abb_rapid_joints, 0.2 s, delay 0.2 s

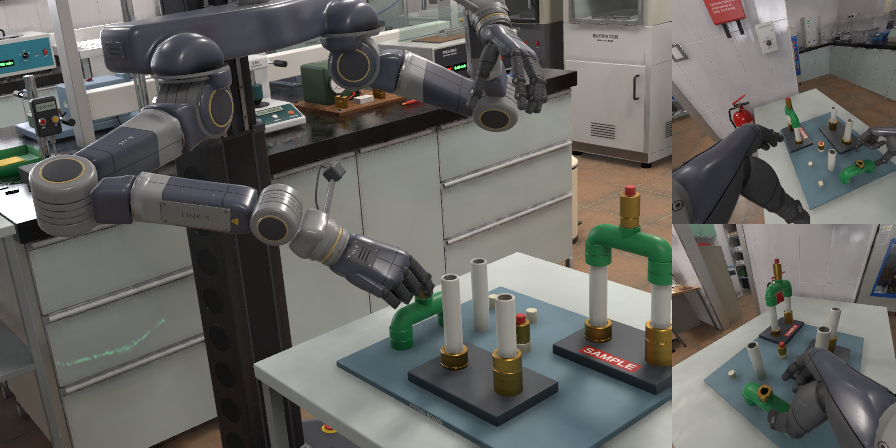R joints 78 77 -106 107 89 -28 34, 472 -175 104, -2 64 -77, 100 4 1, 29, tips 15 16 124, 15 77 125, 7 43 74, -10 40 66, -21 39 60. L joints 37 71 -38 109 68 -98 47, 473 98 326, -1 -43 -90, -97 21 -9, 96, tips 15 12 123, 21 -106 124, 4 -106 125, -13 -107 122, -28 -104 102. Torso joints 525. Base. Camera 1196 -1114 629, -64 70 -33, 76 65 -10
T_ROB_R: MoveAbsJ [77.5,77.3,-105.9,107.3,89.2,-27.8,33.5], vmax, fine, tool0;
T_ROB_R: g_MoveTo 29.1;
T_ROB_R: Set_thumb [14.9,16.2,123.8];
T_ROB_R: Set_index [15.3,77.2,125.2];
T_ROB_R: Set_middle [6.7,43.2,74.5];
T_ROB_R: Set_ring [-9.8,40.5,65.7];
T_ROB_R: Set_little [-21.4,39.0,59.7];
T_ROB_L: MoveAbsJ [36.6,71.3,-38.3,109.1,68.3,-97.6,46.9], vmax, fine, tool0;
T_ROB_L: g_MoveTo 96.0;
T_ROB_L: Set_thumb [15.1,12.0,123.1];
T_ROB_L: Set_index [21.1,-105.6,124.2];
T_ROB_L: Set_middle [4.0,-106.2,125.3];
T_ROB_L: Set_ring [-12.5,-106.9,121.5];
T_ROB_L: Set_little [-28.1,-104.4,102.2];
Set_torso [524.9];
Set_base [0.0,0.0,0.0];

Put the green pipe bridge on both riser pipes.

T_ROB_R: MoveAbsJ [73.1,73.9,-110.3,106.0,76.9,-24.0,43.6], vmax, fine, tool0;
T_ROB_R: g_MoveTo 22.6;
T_ROB_R: Set_thumb [14.9,20.2,123.8];
T_ROB_R: Set_index [15.3,73.2,125.2];
T_ROB_R: Set_middle [6.7,43.2,74.6];
T_ROB_R: Set_ring [-9.8,40.5,65.0];
T_ROB_R: Set_little [-20.8,39.7,59.4];
T_ROB_L: MoveAbsJ [36.6,71.2,-38.4,109.3,68.3,-97.5,46.9], vmax, fine, tool0;
Set_base [0.0,0.1,0.0];
